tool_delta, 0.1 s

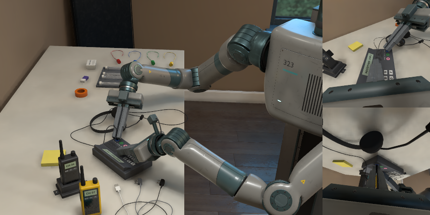R -144 852 1279, -17 61 -77, 97 0 -22, 5. L -121 858 1189, -69 51 52, 60 0 80, 0. Camera 906, 1 50 87, 100 -2 0

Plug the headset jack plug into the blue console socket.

R499500500500500500495 L492499503500498500501
